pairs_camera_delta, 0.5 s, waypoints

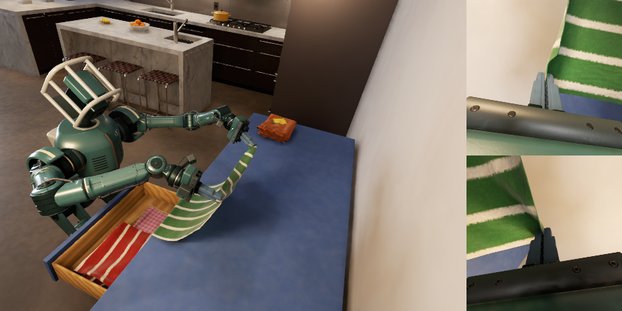R -48 129 849, 89 45 -3, 34 -71 -62, 2. L 78 -43 1117, 60 67 -44, -34 71 62, 2. Base. Camera 1761, 10 -81 -57

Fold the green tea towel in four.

R: position x=+30 y=+20 z=-2 rotation rx=-0.4 ry=+0.6 rz=-1.0 grip=-1 | L: position x=+31 y=+20 z=-1 rotation rx=-0.3 ry=+0.7 rz=-0.9 grip=+2
